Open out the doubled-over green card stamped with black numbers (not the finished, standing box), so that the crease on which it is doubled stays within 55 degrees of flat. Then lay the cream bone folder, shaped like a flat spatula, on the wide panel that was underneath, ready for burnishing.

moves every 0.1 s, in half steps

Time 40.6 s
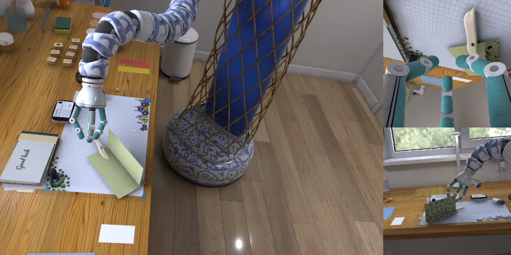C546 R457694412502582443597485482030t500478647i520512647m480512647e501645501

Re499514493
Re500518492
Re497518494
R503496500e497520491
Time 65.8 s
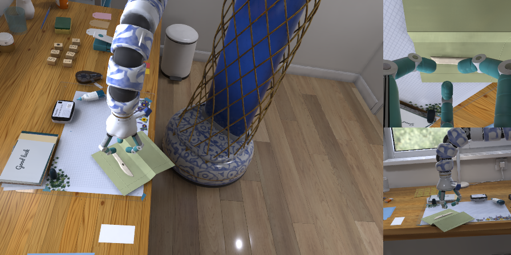C546 R482696406500600500520500402034t500475633i521512632m479512633e489609470

hold
hold
R503496500
hold
hold
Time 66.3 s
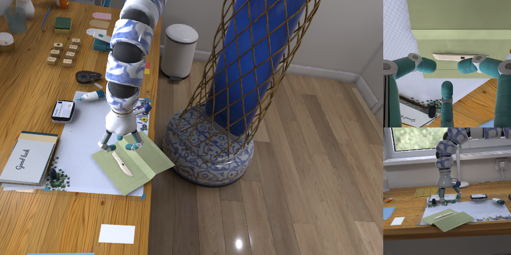C546 R482694406500600500520500402034t500475633i521512632m479512633e489608470

R521496510503514497500t500492502i511506506m489506506
R539494520506530494500t500486510i520511514m480511514
R555492530506542492500t500475513i519511511m481511511
R561494533507546493500i515509507m485509507
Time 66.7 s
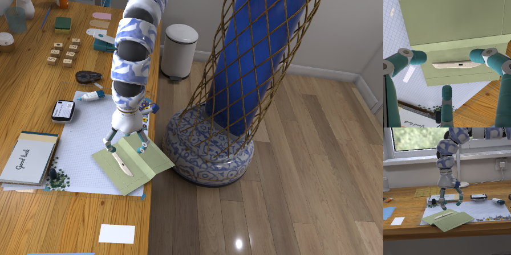C546 R487693409503600502505502400076t500455644i540523645m460523645e490608472

R559496537509548492500t500489504
R559498537510546493500
R558500536510546493500
R558502536510546493500t500498500
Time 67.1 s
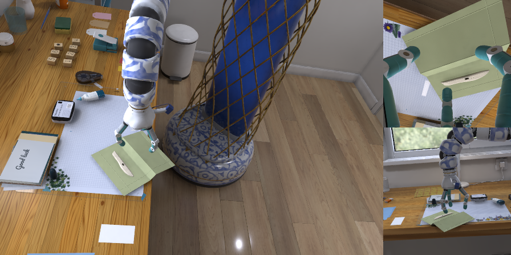C546 R497693415507600505480507402089t500448646i546526647m454527647e493611476

R556504537513548493500
R556504540514548494500
R553506540514546494500
R555506539513544496500
